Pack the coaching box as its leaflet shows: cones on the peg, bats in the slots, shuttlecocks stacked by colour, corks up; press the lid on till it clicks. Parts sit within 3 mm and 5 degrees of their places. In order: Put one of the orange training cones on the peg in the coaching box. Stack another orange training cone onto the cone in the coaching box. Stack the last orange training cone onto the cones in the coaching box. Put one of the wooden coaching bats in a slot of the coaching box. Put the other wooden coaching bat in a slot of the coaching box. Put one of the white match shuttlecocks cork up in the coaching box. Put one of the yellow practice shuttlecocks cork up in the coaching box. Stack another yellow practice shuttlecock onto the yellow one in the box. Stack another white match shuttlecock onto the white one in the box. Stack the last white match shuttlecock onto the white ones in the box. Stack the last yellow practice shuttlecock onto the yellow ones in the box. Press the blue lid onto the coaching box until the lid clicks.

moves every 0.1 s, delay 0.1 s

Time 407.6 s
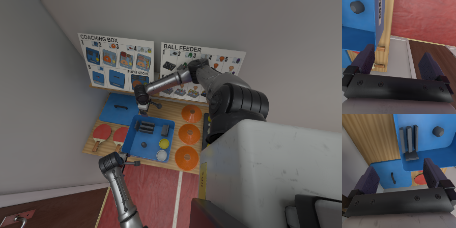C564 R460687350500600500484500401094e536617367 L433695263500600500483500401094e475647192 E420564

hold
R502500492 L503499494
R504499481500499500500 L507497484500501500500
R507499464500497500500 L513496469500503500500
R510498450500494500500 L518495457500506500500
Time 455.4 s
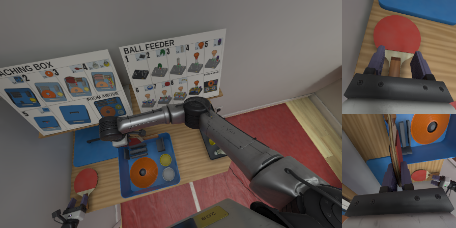C567 R445657283501600500524500403012e525612300 L366719210479553582597499525056e381614158 E479567

R499525500 L499519500
R500540499 L501522500
R500550500 L501519500
R500555500 L499515500
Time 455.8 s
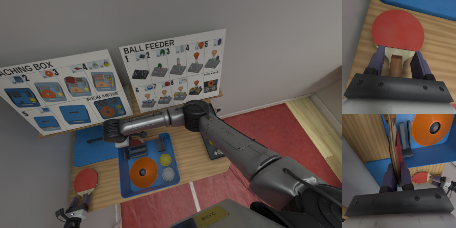C567 R445667283501600500524500403012e525616298 L366725210479553582597499525056e384621160 E479567

R500554500 L500511500
R500547500 L500508500500500501500
R500538500e495511487 L500507500500500501460
R500528500e496507490 L500504500500500500460
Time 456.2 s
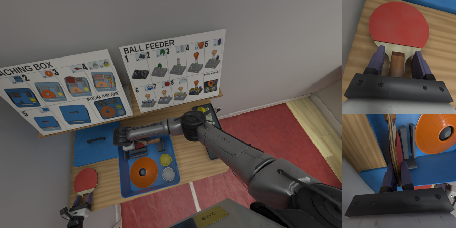C567 R445690283501600500524499403012e524624290 L366731210479553582597500525056e388626162 E479567

R500521501e497506491 L500501500500500500460
R500516500e497505493
R499512499e497503494
R500509500e498502496 L499500500500500500462
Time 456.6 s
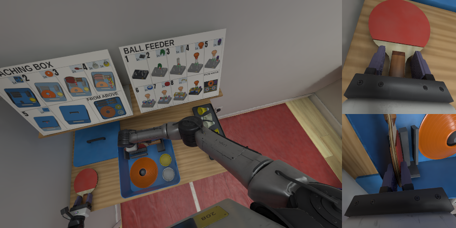C567 R445700283501600500524500403012e522627286 L366732210478553582597500525050e388627163 E479567

R500507500500500500510e499502496
R500504500500500500507e500501498
hold
hold
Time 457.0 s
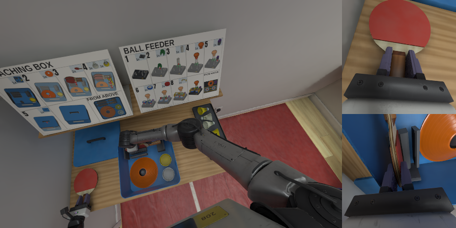C567 R445703283501600500524500403012e521628284 L366732210478553582597500525029e388627163 E479567

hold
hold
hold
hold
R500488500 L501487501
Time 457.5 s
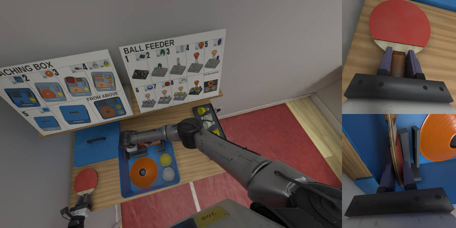C567 R445703283501600500524500403019e521628284 L366732210478553582597500525029e388627163 E479567

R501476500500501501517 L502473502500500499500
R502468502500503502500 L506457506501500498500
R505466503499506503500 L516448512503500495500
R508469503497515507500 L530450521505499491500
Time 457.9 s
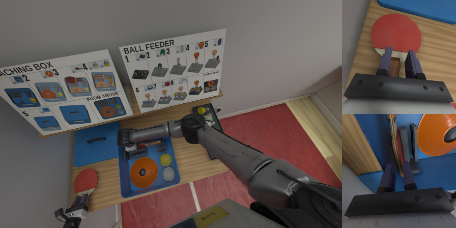C567 R446692283499600500521500402019e525626289 L368718212479553582597498526028e382617158 E479567

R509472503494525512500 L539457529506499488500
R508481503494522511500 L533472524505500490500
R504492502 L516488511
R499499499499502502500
